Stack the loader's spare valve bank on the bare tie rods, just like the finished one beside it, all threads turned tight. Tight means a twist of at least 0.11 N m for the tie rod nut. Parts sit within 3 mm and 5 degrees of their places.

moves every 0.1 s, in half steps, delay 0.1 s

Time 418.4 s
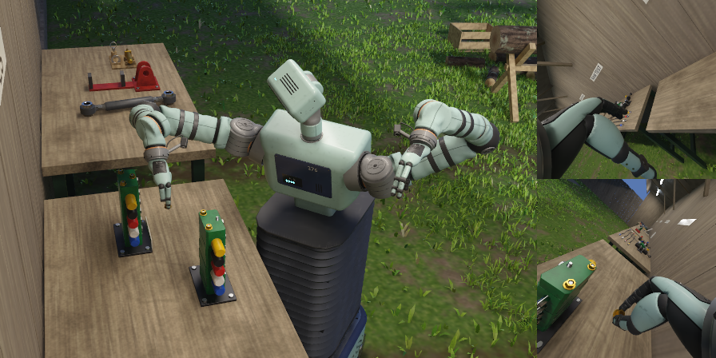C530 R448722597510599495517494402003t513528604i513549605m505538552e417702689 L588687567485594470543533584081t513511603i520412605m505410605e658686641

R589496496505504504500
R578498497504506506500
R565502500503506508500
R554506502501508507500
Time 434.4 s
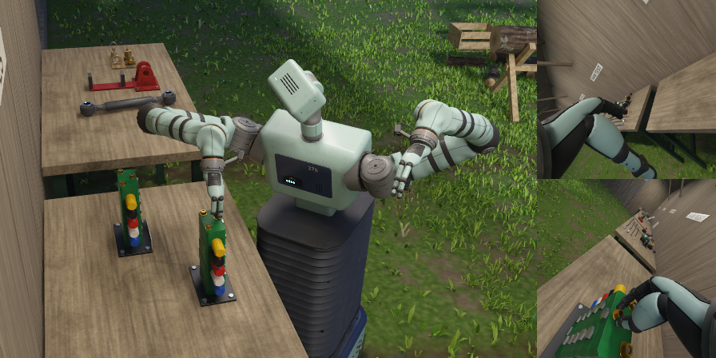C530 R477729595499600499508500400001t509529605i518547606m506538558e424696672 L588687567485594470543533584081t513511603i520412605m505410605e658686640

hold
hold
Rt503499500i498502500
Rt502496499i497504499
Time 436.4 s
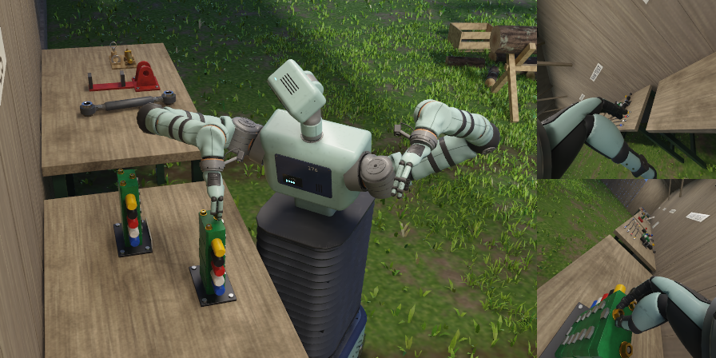C530 R477729595499600499508499400001t509529605i518547606m506538558e424696672 L588687567485594470543533584081t513511603i520412605m505410605e658686640

Ri500488496
Rt503500500i498500500
Rt502497500i498503500
Rt502495500i499504500
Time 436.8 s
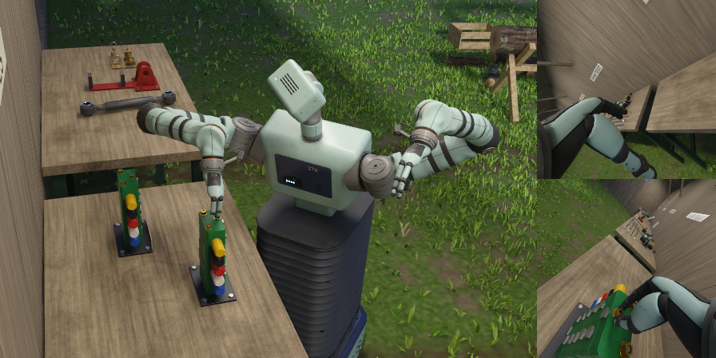C530 R477729595499600499508499400003t513528605i514549606m506538558e424696672 L588687567485594470543533584081t513511603i520412605m505410605e658686641

Rt499496499i501503499
Rt494498500i505501500
R499498502t490502500i509498500
Rt490505500i510496500
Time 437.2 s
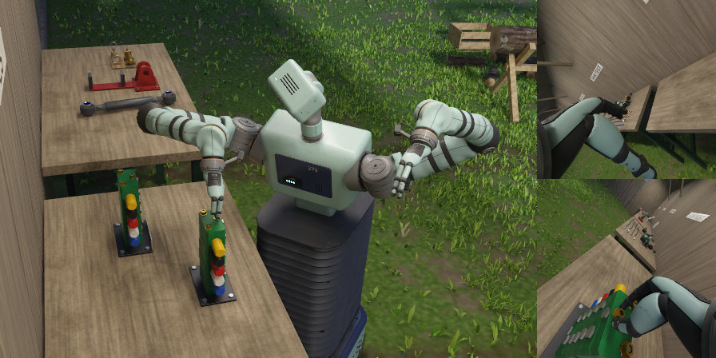C530 R477729595499600500508500400009t512524604i515552605m506538558e424696672 L588687567485594470543533584081t513511603i520412605m505410605e658686640

Rt495506499i506494499
Rt502509499i500492498
Rt508511498i495488497
Rt509512498i494488496
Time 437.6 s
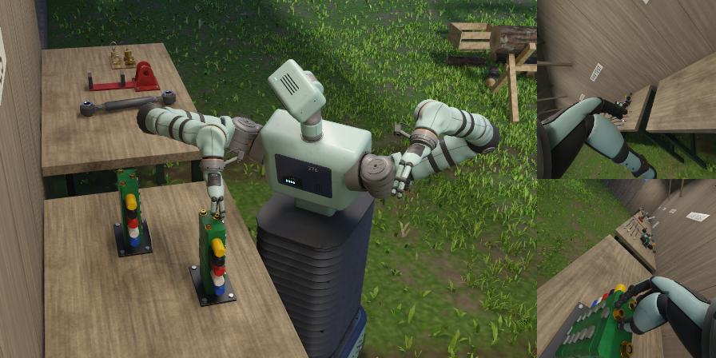C530 R477729595499600500508500400000t504529604i524547605m506538558e424696672 L588687567485594470543533584081t513511603i520412605m505410605e658686640

Rt510507499i495492497
Rt510507499
Rt510508498
Ri496491496
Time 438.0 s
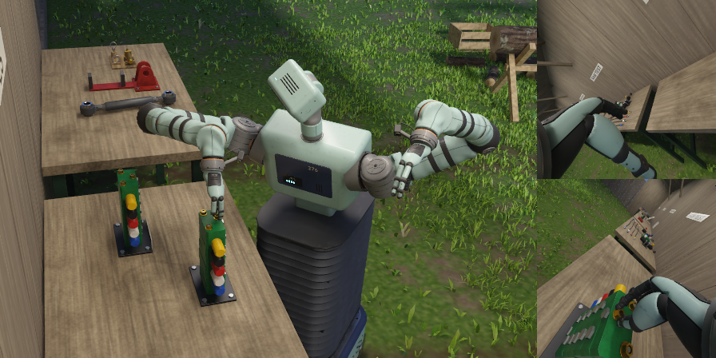C530 R477729595499600499508499400000t507530605i520546605m506538558e424696672 L588687567485594470543533584081t513511603i520412605m505410605e658686640

Rt509510496
Rt508511496
Rt507512495i498488495
hold
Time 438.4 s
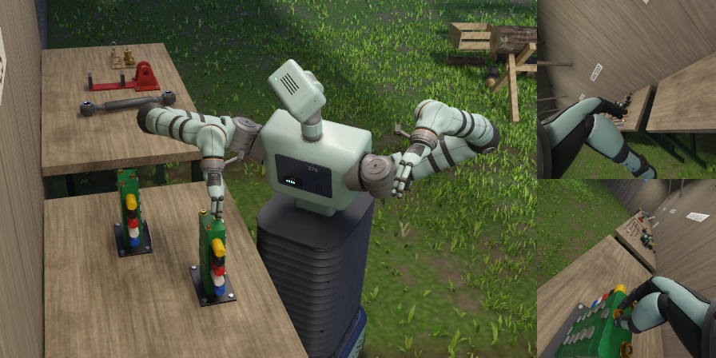C530 R477729595499600499508500400002t511528605i516548606m506538558e424696672 L588687567485594470543533584081t513511603i520412605m505410605e658686640

hold
Rt501498500i500502500
Rt501495500i500505500
Rt500496500
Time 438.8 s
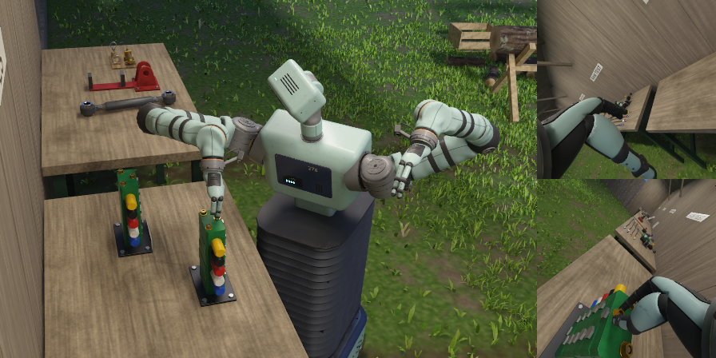C530 R477729595499600499508500400003t514528604i513549606m506538558e424696672 L588687567485594470543533584081t513511603i520412605m505410605e658686640

Rt496497500i504503500
Rt491501500i508499500
Rt489504500i510496500
Rt492506500i507494500
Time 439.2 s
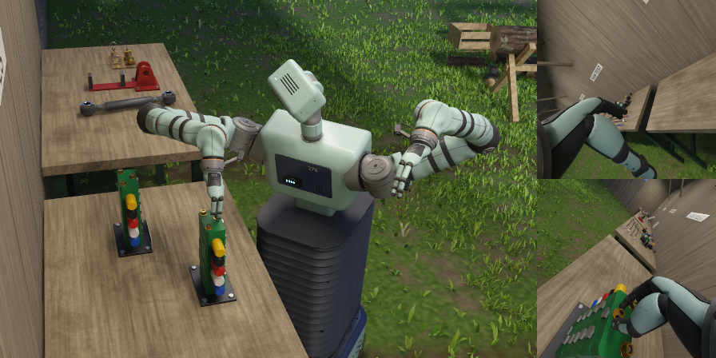C530 R477729595499600499508500400009t511524605i517553606m506538558e424696672 L588687567485594470543533584081t513511603i520412605m505410605e658686640

Rt499508500i502493499
Rt505510499i496490498
Rt509512498i494488496
Rt510507499i495491497
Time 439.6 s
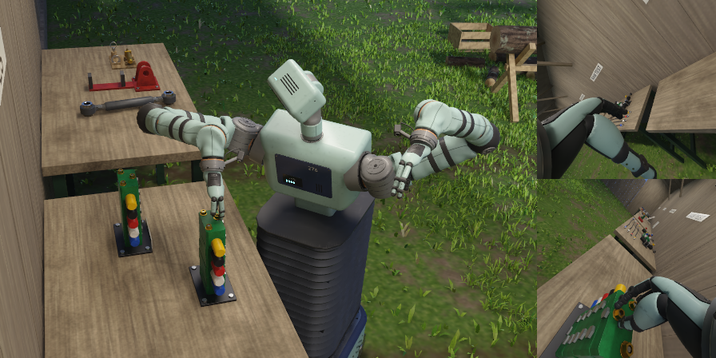C530 R477729595499600499508500400000t505531605i523546605m506538558e424696672 L588687567485594470543533584081t513511603i520412605m505410605e658686640

hold
Rt510508498
Rt509509497i497491496
Rt509510496
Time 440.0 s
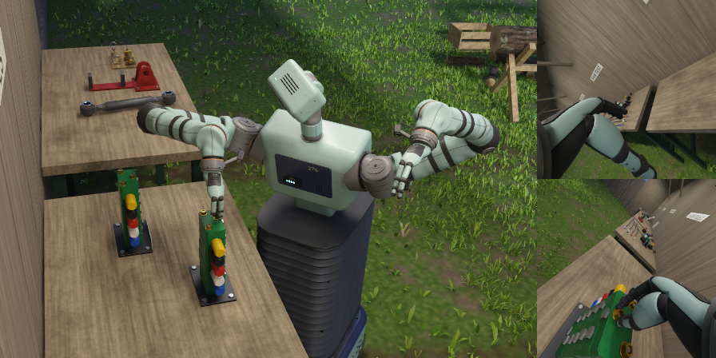C530 R477729595499600499508500400000t507530605i520546606m506538558e424696672 L588687567485594470543533584081t513511603i520412605m505410605e658686640

Rt509511496i496490495
Ri497489495
hold
hold
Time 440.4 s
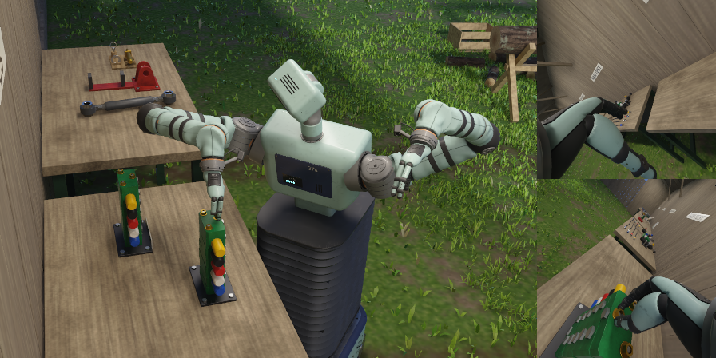C530 R477729595499600499508499400002t511528605i516548606m506538558e424696672 L588687567485594470543533584081t513511603i520412605m505410605e658686640

Rt502499499i498501500
Rt502496499i498504500
Rt502496500i498505500
Rt499497500i502503500
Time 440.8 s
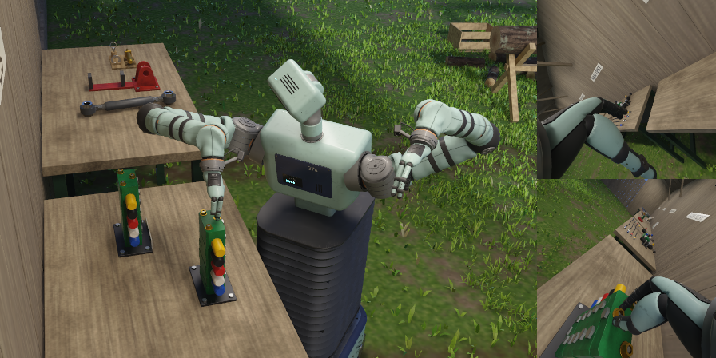C530 R477729595499600499508500400005t513526605i514550606m506538558e424696672 L588687567485594470543533584081t513511603i520412605m505410605e658686640

Rt493499500i506501500
Rt490503500i510497500
Rt489505500i509495500
Rt495507500i504494499
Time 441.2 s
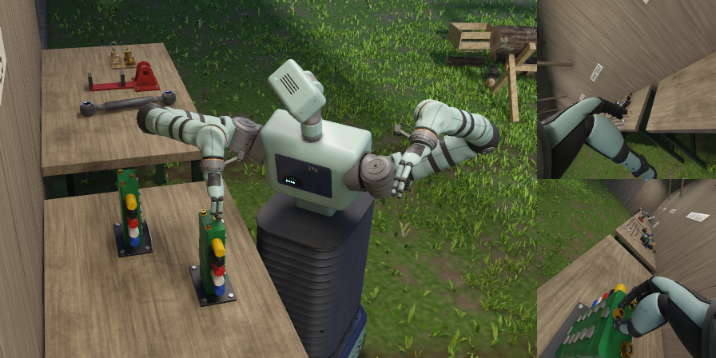C530 R477729595499600500508500400008t508524605i519552606m506538558e424696672 L588687567485594470543533584081t513511603i520412605m505410605e658686640

Rt503509499i498491498
Rt509512498i495488496
Rt511508499i495490497
Rt510507499
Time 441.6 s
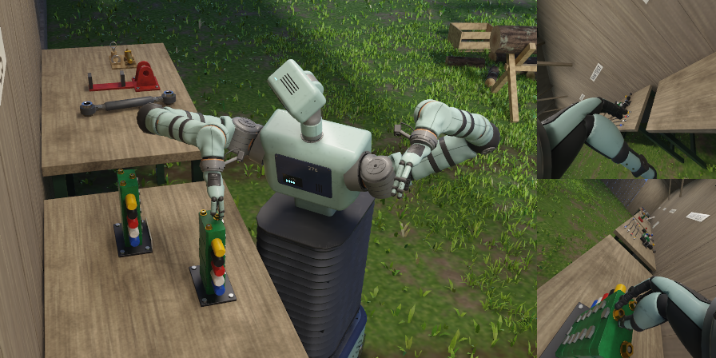C530 R477729595499600499508500400000t505532604i522545605m506538558e424696672 L588687567485594470543533584081t513511603i520412605m505410605e658686640

Rt510507498
Ri496491496
Rt509509497
Rt509510496i496490495
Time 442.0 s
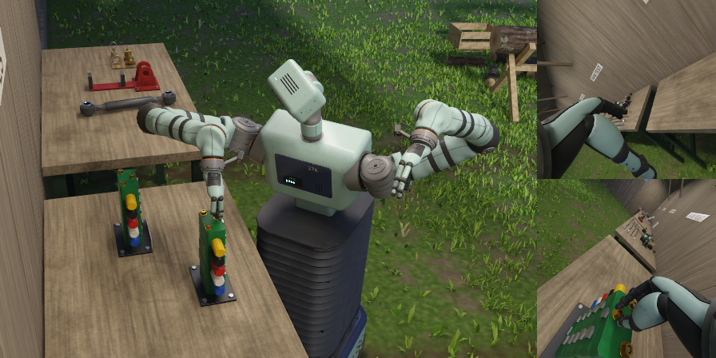C530 R477729595499600499508499400000t508530605i520546606m506538558e424696672 L588687567485594470543533584081t513511603i520412605m505410605e658686640

hold
Rt508512495
hold
Rt503500500i498500500
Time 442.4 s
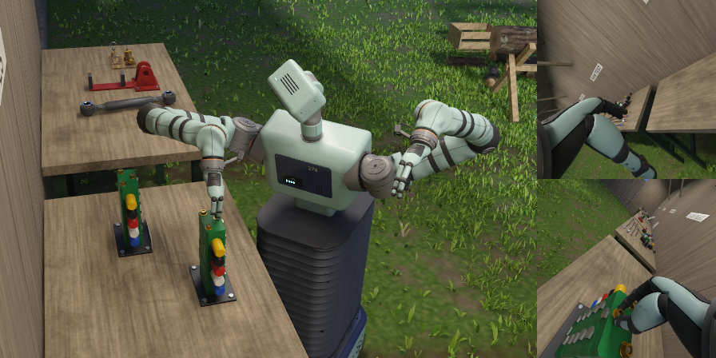C530 R477729595499600499508499400002t512528605i515548605m506538558e424696672 L588687567485594470543533584081t513511603i520412605m505410605e658686640

Rt502498500i498503500
Rt502496500i498505500
Rt500496500i500503500
Rt495498500i504502500
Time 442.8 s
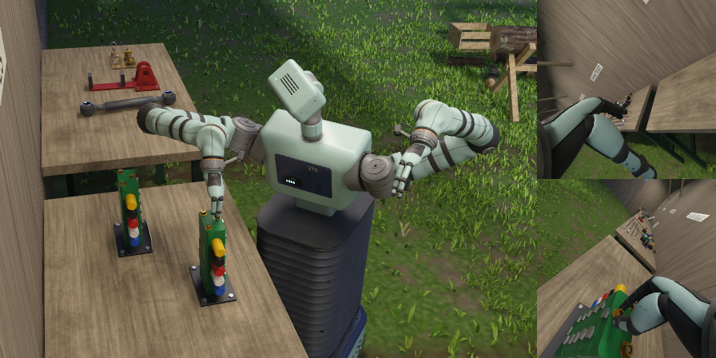C530 R477729595499600499508500400006t514526605i513551606m506538558e424696672 L588687567485594470543533584081t513511603i520412605m505410605e658686641

R499498502t491501500i509498500
Rt489504500i510496500
Rt493506500i507494500
Rt500508499i501492498
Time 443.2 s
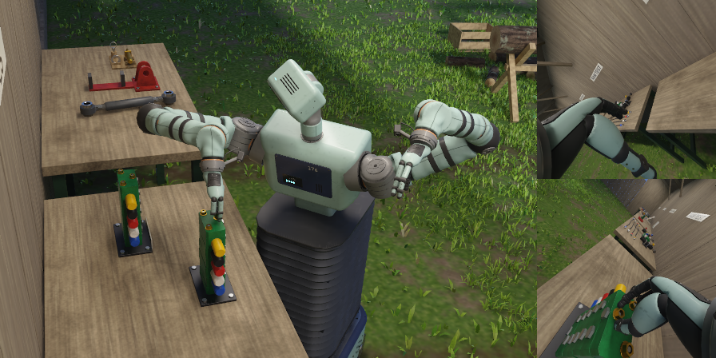C530 R477729595499600500508500400007t506525605i521551606m506538558e424696672 L588687567485594470543533584081t513511603i520412605m505410605e658686640

Rt507511499i496489497
Rt509512498i494488496
Rt510508499i495492497
hold
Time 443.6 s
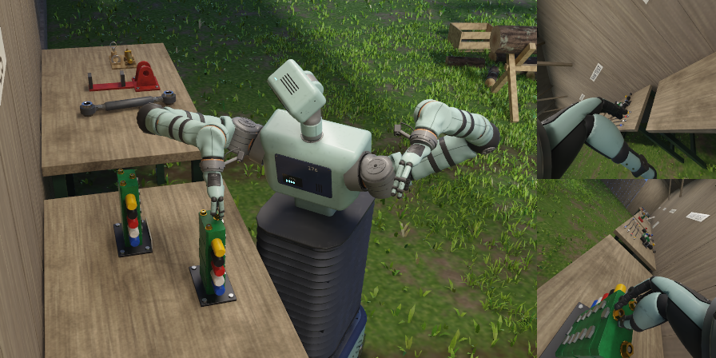C530 R477729595499600499508500400000t505531605i522545605m506538558e424696672 L588687567485594470543533584081t513511603i520412605m505410605e658686640

Rt510508497
Ri496491496
Rt509510496
Rt509511496
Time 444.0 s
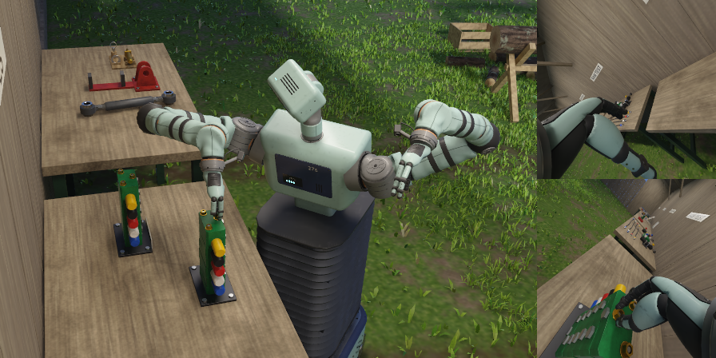C530 R477729595499600499508500400000t508529605i519547606m506538558e424696672 L588687567485594470543533584081t513511603i520412605m505410605e658686640

Ri498489496
Rt507513496
hold
Rt502499500i498501500
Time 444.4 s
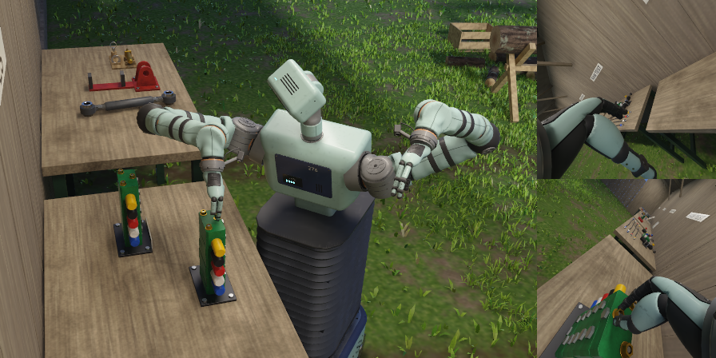C530 R477729595499600499508499400003t513528605i515548606m506538558e424696672 L588687567485594470543533584081t513511603i520412605m505410605e658686640

Rt501496499i498504499
Rt501496499i499504499
Rt497497499i503503499
Rt492500500i507501500
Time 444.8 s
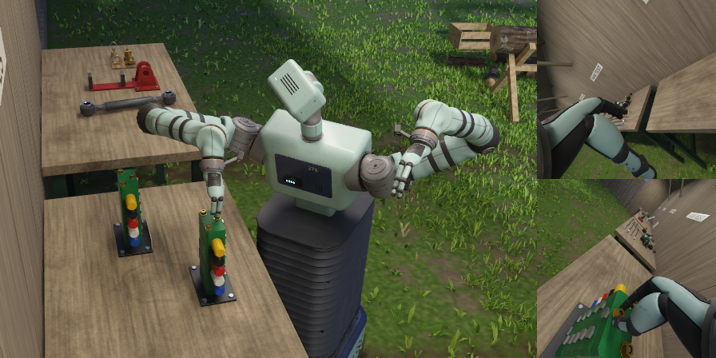C530 R477729595499600499508500400007t514525604i513551605m506538558e424696672 L588687567485594470543533584081t513511603i520412605m505410605e658686640

Rt489503500i510497500
Rt491505500i509496500
Rt497507500i503493500
Rt504510499i497490498
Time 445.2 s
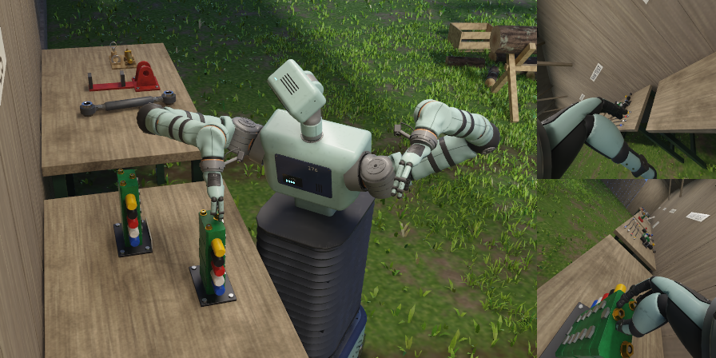C530 R477729595499600499508500400005t504526604i523550605m506538558e424696672 L588687567485594470543533584081t513511603i520412605m505410605e658686640

Rt509512498i494487496
Rt510508499i495491497
Rt510507499
hold
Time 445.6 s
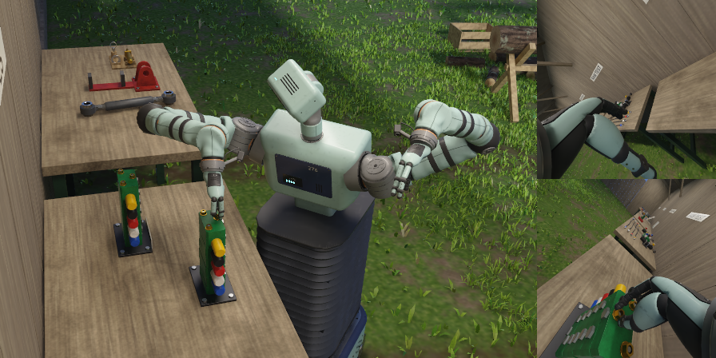C530 R477729595499600499508500400000t506531604i521545605m506538558e424696672 L588687567485594470543533584081t513511603i520412605m505410605e658686640

Rt509509497i496491496
Rt509510497
Rt509510496i497490495
Rt508512496
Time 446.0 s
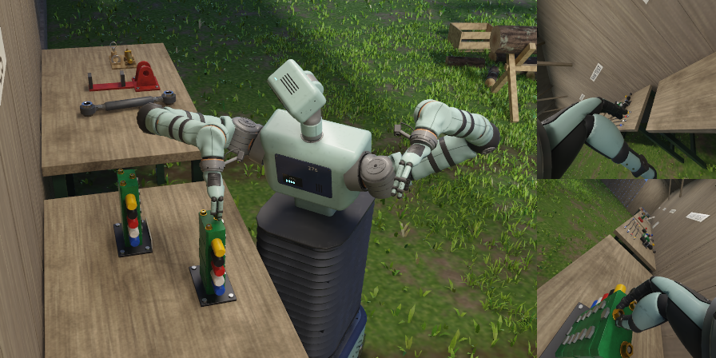C530 R477729595499600499508500400001t509529605i518547606m506538558e424696672 L588687567485594470543533584081t513511603i520412605m505410605e658686640

Ri498488495
hold
Rt503500500i497500500
Rt502497499i500503500
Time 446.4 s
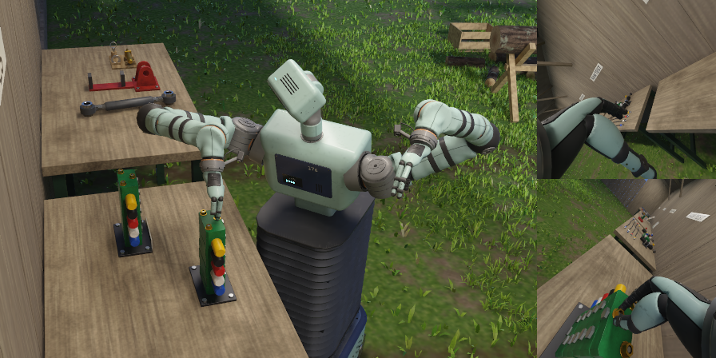C530 R477729595499600499508500400003t513528605i513548605m506538558e424696672 L588687567485594470543533584081t513511603i520412605m505410605e658686640

Rt502495499i500504500
Rt499496499i501503499
Rt494499500i505501500
Rt490502500i509498500
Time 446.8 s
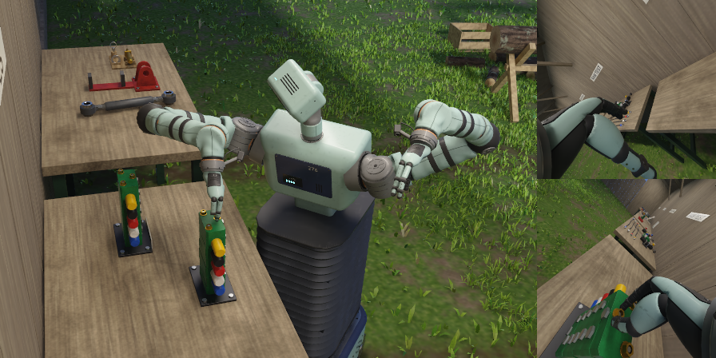C530 R477729595499600500508500400008t514524604i513552605m506538558e424696672 L588687567485594470543533584081t513511603i520412605m505410605e658686640

Rt489505500i510496500
Rt494506500i506495500
Rt501509500i499492499
Rt508512499i495488497
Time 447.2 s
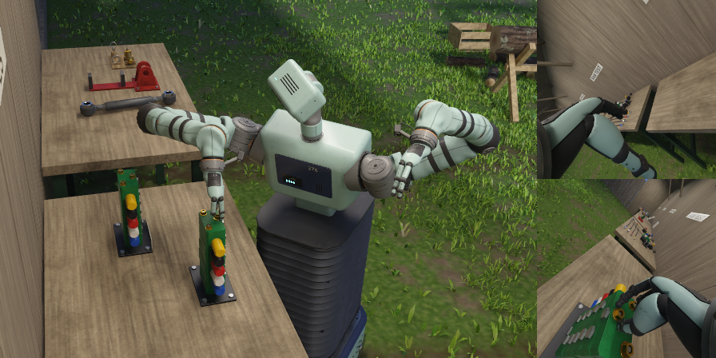C530 R477729595499600499508500400004t503527604i524549605m506538558e424696672 L588687567485594470543533584081t513511603i520412605m505410605e658686640

Rt510512498i494488496
Rt510507499i496492497
Rt510507498
Ri497491496
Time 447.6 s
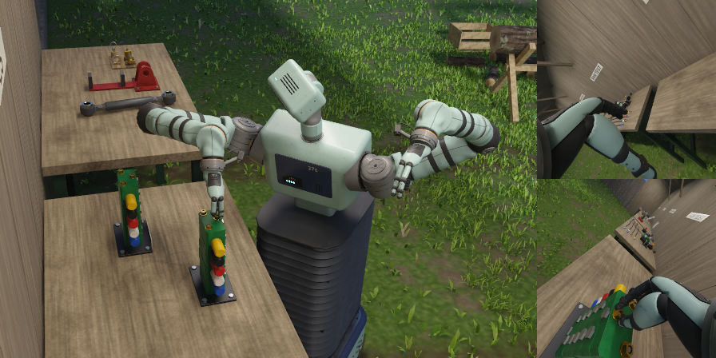C530 R477729595499600499508500400000t506531605i521545606m506538558e424696672 L588687567485594470543533584081t513511603i520412605m505410605e658686640

Rt509509497i496491496
Rt509510496i496490495
R500500504t509511496
Ri498489495
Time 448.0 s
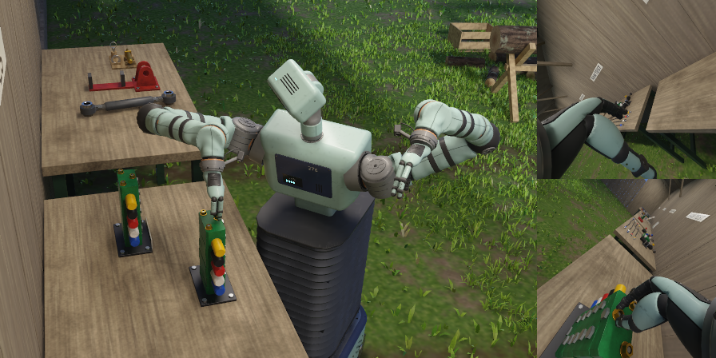C530 R477729595499600499508500400001t509529605i517547606m506538558e424696672 L588687567485594470543533584081t513511603i520412605m505410605e658686640

Rt508512496
Ri500488496
Rt503498500i499502500
Rt502495500i499504500
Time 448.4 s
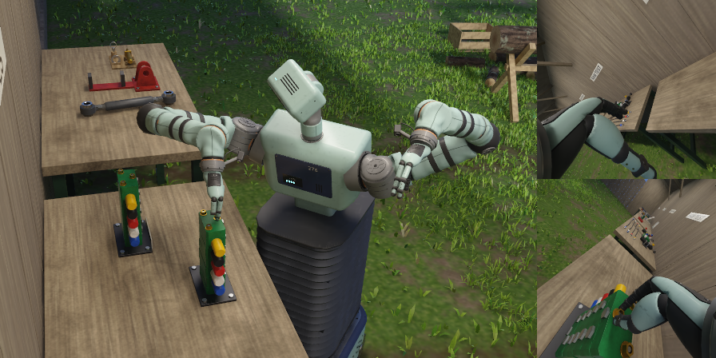C530 R477729595499600499508499400002t513528605i514549606m506538558e424697672 L588687567485594470543533584081t513511603i520412605m505410605e658686640

Rt500495500i499504500
Rt496497500i503502500
Rt491501500i508500500
Rt489504500i510496500
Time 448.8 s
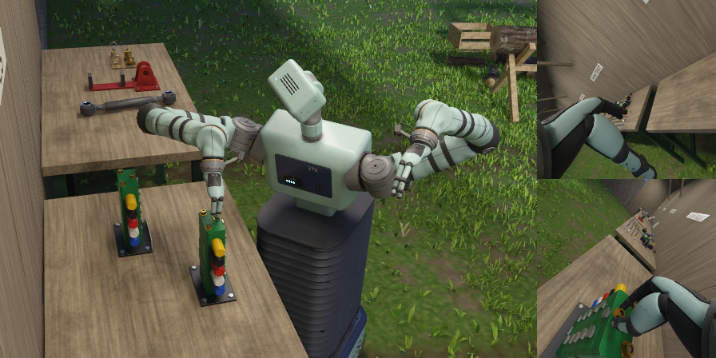C530 R477729595499600499508500400009t513524605i514552606m506538558e424697672 L588687567485594470543533584081t513511603i520412605m505410605e658686640

Rt492506500i508495500
Rt499507499i502493499
Rt506510498i497490497
Rt509512498i494487496
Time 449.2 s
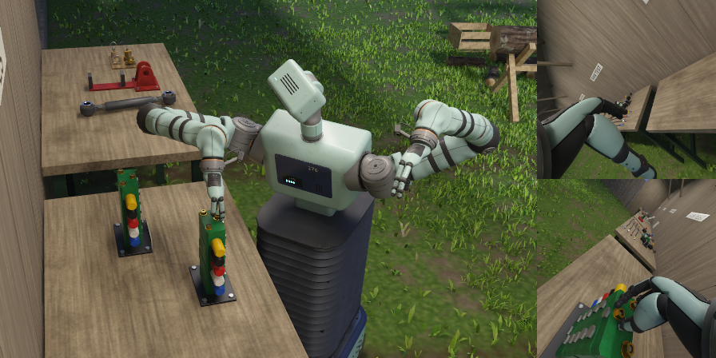C530 R477729595499600500508500400002t503529605i524548606m506538558e424697672 L588687567485594470543533584081t513511603i520412605m505410605e658686640

Rt510507499i495491497
hold
Rt510507498
Rt509509497i496491496
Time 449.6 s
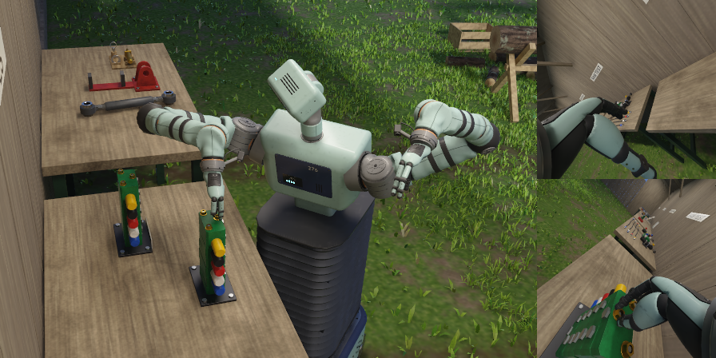C530 R477729595499600499508499400000t507530605i521546606m506538558e424697672 L588687567485594470543533584081t513511603i520412605m505410605e658686641

Rt509510496
Rt509511496i496490495
hold
hold
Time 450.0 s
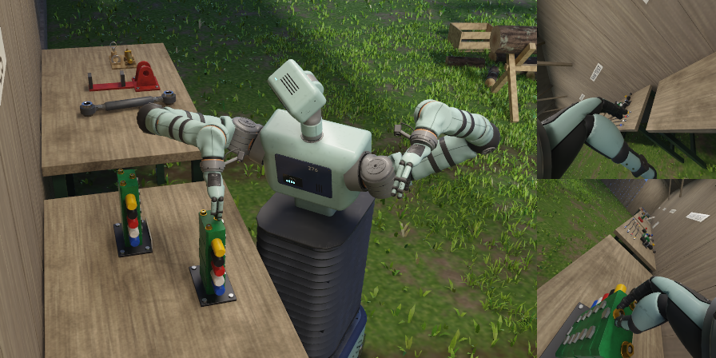C530 R477729595499600499508499400002t510529605i517548606m506538558e424697672 L588687567485594470543533584081t513511603i520412605m505410605e658686640

hold
Rt502499500i498500500
Rt502496500i498503500
Rt501495500i498504500
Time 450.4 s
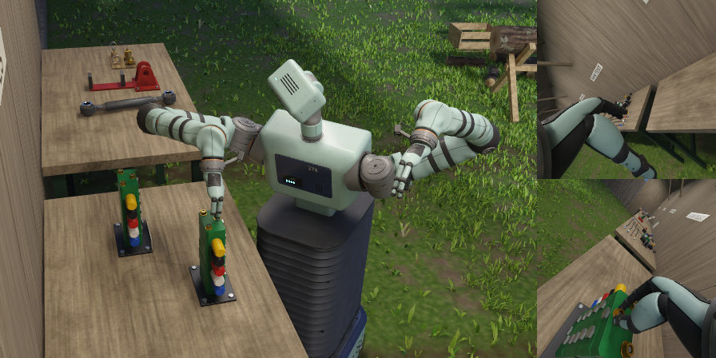C530 R477729595499600499508500400003t513528605i514549606m506538558e424697672 L588687567485594470543533584081t513511603i520412605m505410605e658686640

Rt498497499i502503499
Rt493499500i507501500
Rt490503500i510498500
Rt490505500i509496500
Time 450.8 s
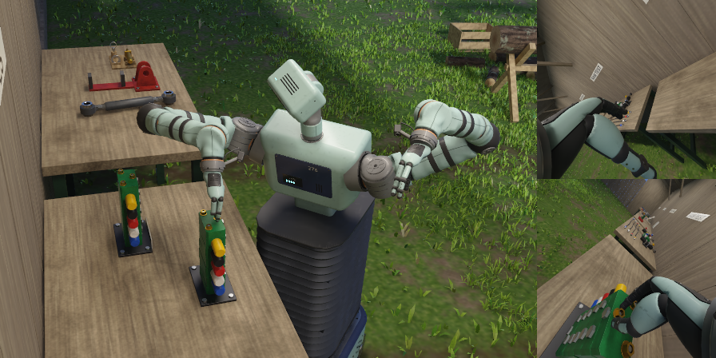C530 R477729595499600500508500400009t512524604i515553605m506538558e424697672 L588687567485594470543533584081t513511603i520412605m505410605e658686640

Rt495507499i504494499
Rt503509499i498491498
Rt509512498i495488497
Rt511508499i495490497
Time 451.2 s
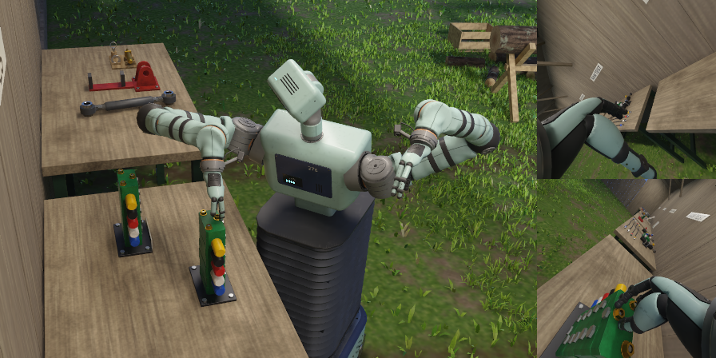C530 R477729595499600499508500400000t504530604i523547605m506538558e424697672 L588687567485594470543533584081t513511603i520412605m505410605e658686640

hold
hold
Rt509508497i496491496
Rt509509497
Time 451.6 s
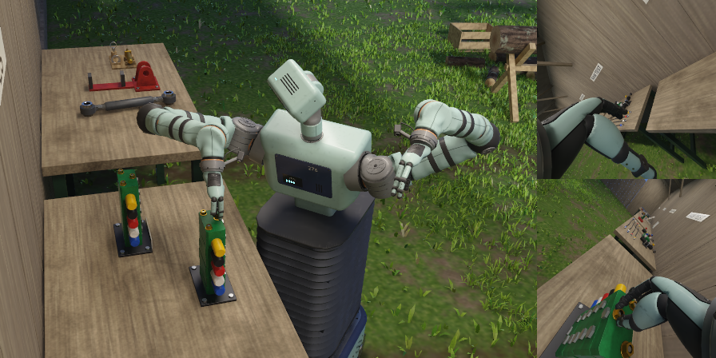C530 R477729595499600499508499400000t507530605i521546606m506538558e424697672 L588687567485594470543533584081t513511603i520412605m505410605e658686640

Rt509510496i496490495
hold
Rt508512496
Ri499488496
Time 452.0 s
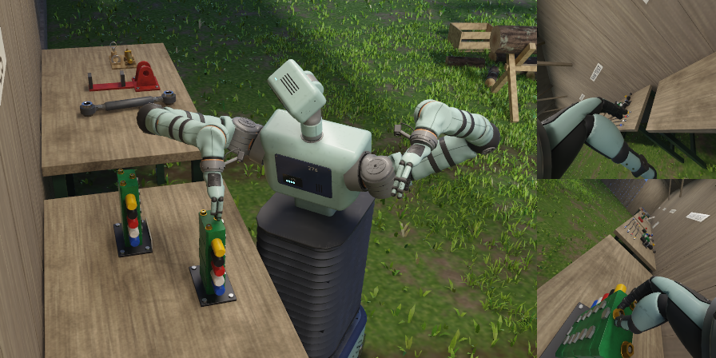C530 R477729595499600499508500400002t511529605i516548605m506538558e424697672 L588687567485594470543533584081t513511603i520412605m505410605e658686641

Rt503500500i498500500
Rt502497500i498502500
Rt502495500i499504500
Rt500496499i501503499
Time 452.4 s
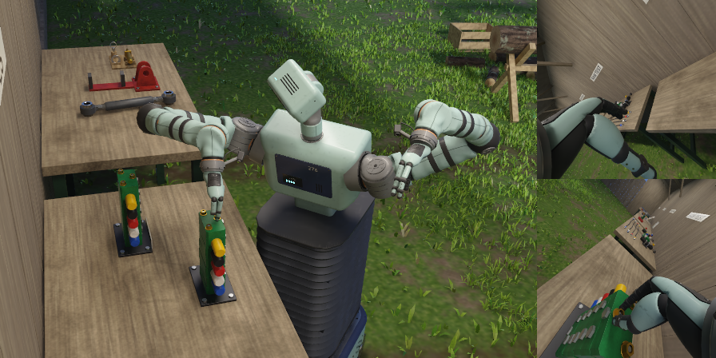C530 R477729595499600499508500400005t513527605i513550606m506538558e424697672 L588687567485594470543533584081t513511603i520412605m505410605e658686641

Rt495498500i505502500
Rt490501500i508499500
Rt489504500i510496500
Rt493506500i506494500
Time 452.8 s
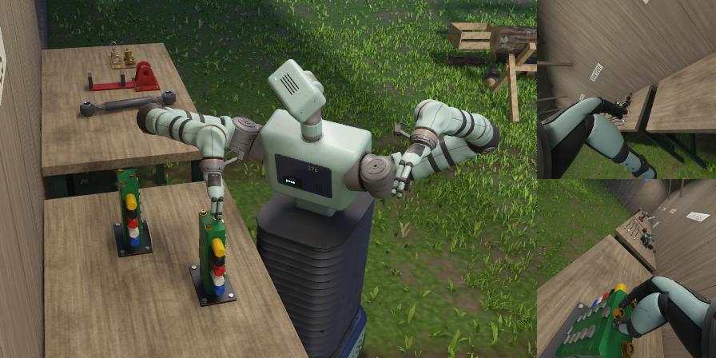C530 R477729595499600500508500400009t510524605i518553606m506538558e424697672 L588687567485594470543533584081t513511603i520412605m505410605e658686640

Rt500508499i501492499
Rt507511498i496489497
Rt509512498i494487496
Rt510507499i495491497
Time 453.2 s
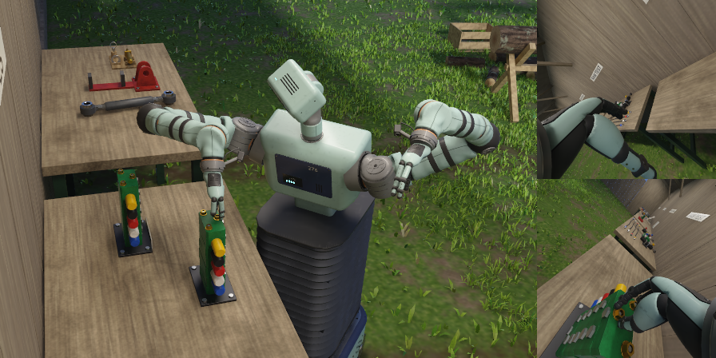C530 R477729595499600499508500400000t505531604i523545605m506538558e424697672 L588687567485594470543533584081t513511603i520412605m505410605e658686640

Rt510507499
Rt510508498
Ri496491496
Rt509510496
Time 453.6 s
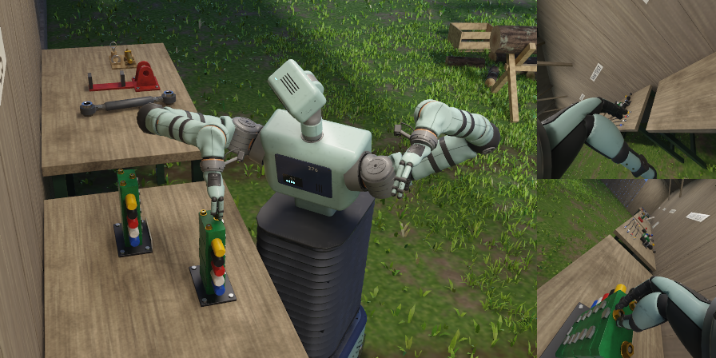C530 R477729595499600499508499400000t507530605i520546606m506538558e424697672 L588687567485594470543533584081t513511603i520412605m505410605e658686640

Rt509511496i496490495
hold
hold
hold
